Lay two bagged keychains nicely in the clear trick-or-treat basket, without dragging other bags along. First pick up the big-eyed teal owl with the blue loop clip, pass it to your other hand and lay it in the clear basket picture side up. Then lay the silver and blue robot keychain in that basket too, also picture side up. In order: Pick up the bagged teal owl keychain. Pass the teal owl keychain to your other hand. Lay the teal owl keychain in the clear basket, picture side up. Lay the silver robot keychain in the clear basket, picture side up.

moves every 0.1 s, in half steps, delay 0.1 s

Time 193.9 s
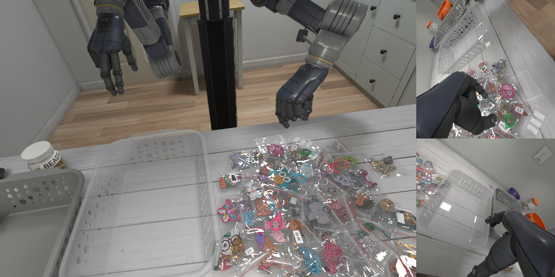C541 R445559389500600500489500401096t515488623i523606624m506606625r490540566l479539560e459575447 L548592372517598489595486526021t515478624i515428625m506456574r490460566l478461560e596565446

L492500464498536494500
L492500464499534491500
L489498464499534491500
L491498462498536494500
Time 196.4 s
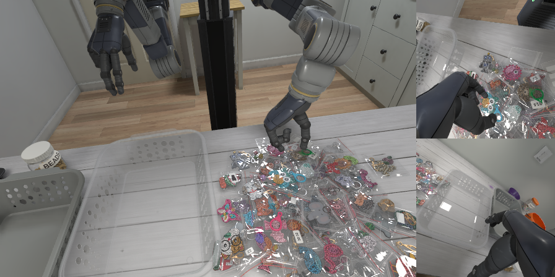C541 R445559389500600500489500401096t515488623i523606624m506606625r490540566l479539560e459575447 L541597355530592474585462464021t515478624i515428625m506456574r490460566l478461560e568548428

L467534519497514468500e471506496
L471534518497512471500
L478532513497508478500
L485532510497506485500
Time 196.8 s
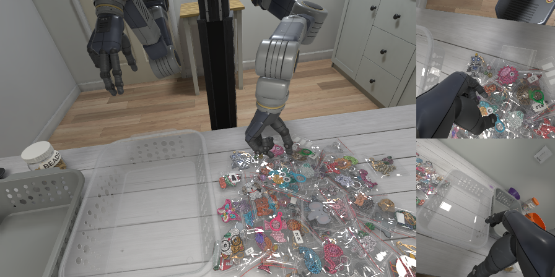C541 R445559389500600500489500401096t515488623i523606624m506606625r490540566l479539560e459575447 L535604358548582468570443458021t515478624i515428625m506456574r490460566l478461560e563549427

L493536507499504491500
L496540505
L500534503
L501522502
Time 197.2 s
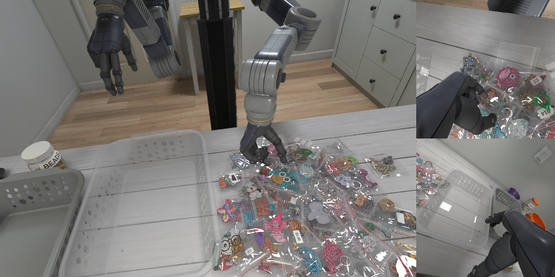C541 R445559389500600500489500401096t515488623i523606624m506606625r490540566l479539560e459575447 L533613359551579466566438457021t515478624i515428625m506456574r490460566l478461560e560553427

L506508501
L510500498
L517496493
L519496489
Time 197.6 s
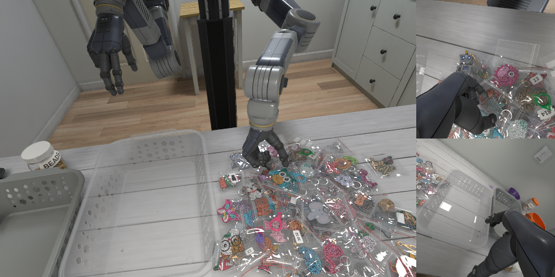C541 R445559389500600500489500401096t515488623i523606624m506606625r490540566l479539560e459575447 L535614358551579466566439457021t515478624i515428625m506456574r490460566l478461560e560555427

L518496490
L514496495t500497500i500504500
L507496500t500496500
L501494502i500505500
